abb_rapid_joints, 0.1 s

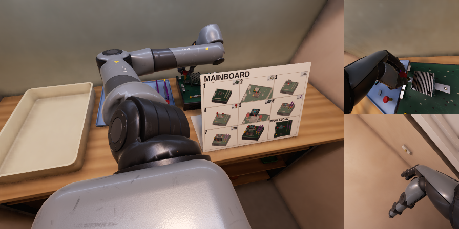R joints -3 30 35 138 -134 53 -93, 513 -296 405, 79 61 -4, 61 -79 8, 96, tips 17 -13 122, 29 106 123, 6 107 125, -18 107 121. L joints -38 73 31 102 48 -106 120, 260 713 133, 1 0 -100, 65 -76 1, 17, tips 17 -31 124, 25 -64 124, 6 -64 125, -14 -43 56. Torso joints 646. Head 79 49. Camera 65 77 578, 13 64 -75, 98 -19 0
T_ROB_R: MoveAbsJ [-2.8,30.3,35.2,137.8,-134.5,53.3,-93.4], vmax, fine, tool0;
T_ROB_R: g_MoveTo 96.0;
T_ROB_R: Set_thumb [16.8,-12.7,121.9];
T_ROB_R: Set_index [29.1,105.9,123.5];
T_ROB_R: Set_middle [5.6,107.0,124.6];
T_ROB_R: Set_ring [-18.0,106.8,121.1];
T_ROB_L: MoveAbsJ [-38.2,73.3,31.2,102.3,47.7,-106.3,119.9], vmax, fine, tool0;
T_ROB_L: g_MoveTo 16.5;
T_ROB_L: Set_thumb [16.9,-30.8,123.8];
T_ROB_L: Set_index [25.1,-63.8,124.2];
T_ROB_L: Set_middle [5.6,-63.9,124.9];
T_ROB_L: Set_ring [-13.6,-43.0,55.9];
Set_torso [646.5];
Set_head [78.9,49.0];

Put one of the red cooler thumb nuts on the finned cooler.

T_ROB_L: MoveAbsJ [-38.1,73.2,30.7,102.3,47.5,-106.0,120.1], vmax, fine, tool0;
T_ROB_L: g_MoveTo 1.3;
T_ROB_L: Set_thumb [18.6,-44.9,119.8];
T_ROB_L: Set_index [25.1,-57.4,122.5];
T_ROB_L: Set_middle [5.6,-56.0,121.7];
T_ROB_L: Set_ring [-13.5,-43.0,55.8];
Set_head [78.7,49.0];
